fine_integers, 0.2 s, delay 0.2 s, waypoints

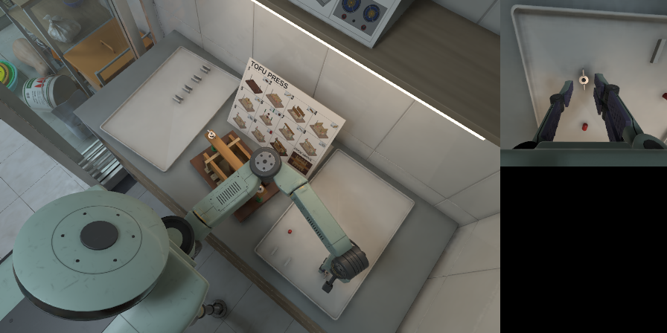R 492 -415 53, 0 0 -100, -4 100 0, 36. Base. Camera 234 -267 1212, 31 24 -92, 63 -77 1
49215,-41476,5269,611,-31397,-23,3605,0,0,0

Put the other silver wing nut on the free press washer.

48944,-41479,3508,1617,-31366,-12,3605,-6,-46,-2
